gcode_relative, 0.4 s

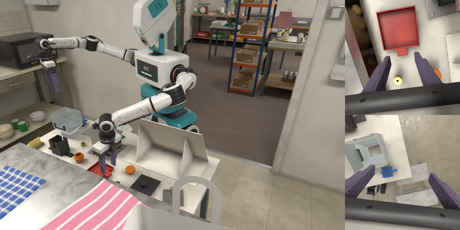R 570 -380 278, 0 0 -100, 0 -100 0, 128. L 566 251 66, 4 -14 -99, -95 -31 0, 56. Base. Camera 889 1083 810, -57 -66 -48, -76 66 0

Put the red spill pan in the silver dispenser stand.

T2 G91 G1 X1.8 Y-3.0 Z-26.6 A0.0 B0.0 C0.6 S55.9
